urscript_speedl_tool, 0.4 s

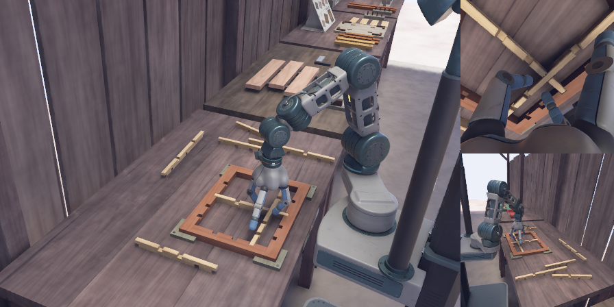R 150 826 1100, 1 100 -1, 91 -1 -42, 31, tips 0 -25 157, 122 0 139, 0 25 158, -122 0 139. Base. Camera 876, 2 50 86, 100 -4 0

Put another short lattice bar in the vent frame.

speedl(in_tool([-0.192, -0.111, -0.055, 0.00, 0.01, 1.06]), a=5)
rq_move(208)
set_thumb([0.000, 0.000, 0.000])
set_index([0.010, 0.000, -0.007])
set_middle([0.000, 0.000, 0.000])
set_ring([0.000, 0.000, 0.000])
set_base([0.000, 0.000, 0.000])
